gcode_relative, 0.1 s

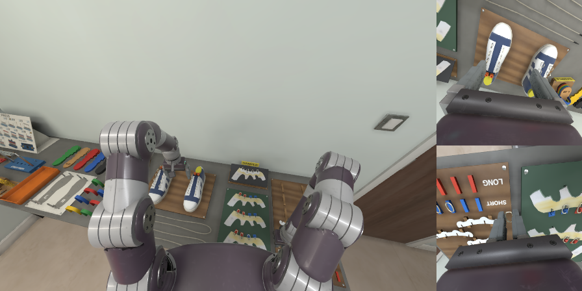R 210 -291 55, -1 -1 -100, 8 100 -1, 17. L 455 213 251, 0 0 -100, 0 100 0, 94. Base. Camera 25 0 882, 72 2 -69, 2 -100 0

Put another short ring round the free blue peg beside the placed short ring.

T1 G91 G1 X8.2 Y21.4 Z-1.8 A-0.2 B0.1 C1.1 S14.8
T2 G91 G1 X-0.1 Y0.3 Z0.0
